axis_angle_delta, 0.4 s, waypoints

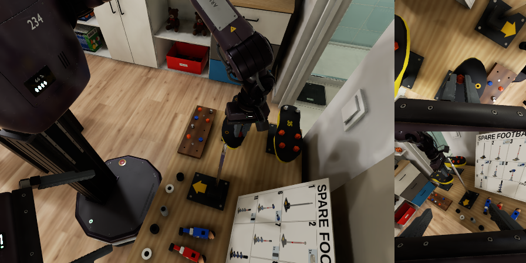R 370 -241 334, 53 64 -56, 56 -76 -33, 110. L 591 114 153, 0 0 -100, -94 -35 0, 14. Base. Camera 550 -282 669, -15 57 -81, 97 25 0

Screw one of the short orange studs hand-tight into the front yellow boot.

right position: 0.0 0.0 0.0
left position: 0.1 0.0 0.2; rotation: 0.00 0.00 -1.00 52.3; gripper: 0.8
base: 0.0 0.0 0.0
